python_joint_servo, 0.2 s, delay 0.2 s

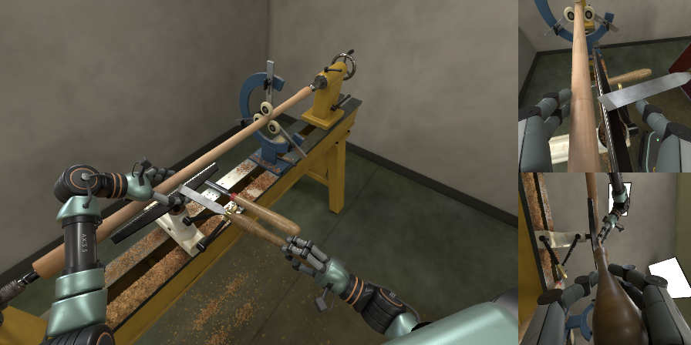R joints -41 23 116 -35 38 52, 368 -169 1116, 75 64 13, -8 -11 99, 12, tips 0 -15 143, 12 13 144, -12 15 146. L joints 29 0 84 -133 89 -151, 626 70 1134, 30 -73 -62, -94 -35 -4, 90, tips 0 54 146, 12 -53 146, -12 -53 147. Torso joints 896. Base. Head -17 46. Camera 129 -24 1659, 66 -20 -72, -29 -96 0
right.servo_j([-0.717, 0.402, 2.025, -0.616, 0.671, 0.916])
right.gripper.move(0.012)
right.move_thumb(0.000, -0.015, 0.143)
right.move_index(0.012, 0.013, 0.144)
right.move_middle(-0.012, 0.015, 0.146)
left.servo_j([0.514, 0.009, 1.470, -2.317, 1.545, -2.641])
left.gripper.move(0.090)
left.move_thumb(0.000, 0.054, 0.146)
left.move_index(0.012, -0.053, 0.146)
left.move_middle(-0.012, -0.053, 0.147)
torso.move(0.896)
base.move(0.000, 0.000, 0.000)
head.move(-0.299, 0.801)

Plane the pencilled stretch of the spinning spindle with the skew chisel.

right.servo_j([-0.712, 0.393, 2.015, -0.603, 0.691, 0.903])
right.gripper.move(0.000)
right.move_thumb(0.000, 0.006, 0.133)
right.move_index(0.012, -0.002, 0.138)
right.move_middle(-0.012, -0.003, 0.138)
left.servo_j([0.494, 0.033, 1.498, -2.291, 1.559, -2.630])
left.gripper.move(0.087)
left.move_index(0.012, -0.049, 0.147)
left.move_middle(-0.012, -0.052, 0.146)
